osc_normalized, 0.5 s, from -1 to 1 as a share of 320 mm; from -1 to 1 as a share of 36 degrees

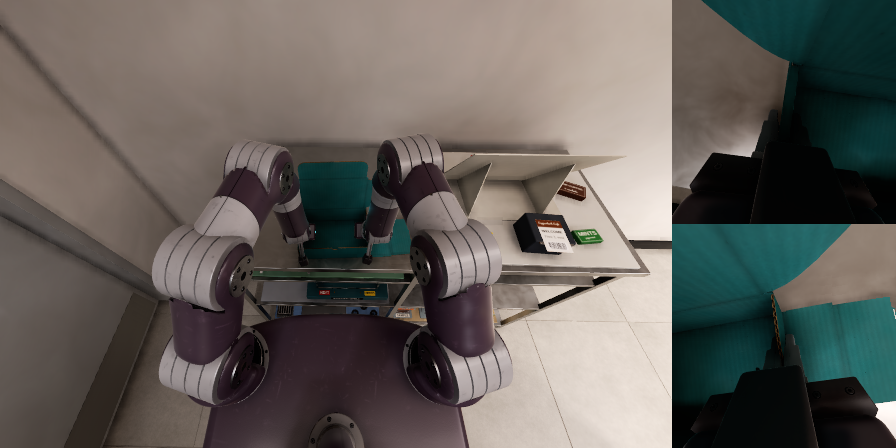R 484 -101 21, 54 3 -84, 4 -100 -1, 7. L 471 116 21, 50 7 -87, 1 -100 -7, 19. Base. Head 0 57. Camera 8 0 783, 55 0 -84, 0 -100 0

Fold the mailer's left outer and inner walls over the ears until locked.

[-0.045, -0.001, 0.077, -0.001, 0.000, -0.006, 0.52, -0.005, -0.008, 0.009, -0.112, 0.005, -0.008, 0.85, 0.000, 0.000, 0.000, 0.000, 0.000]
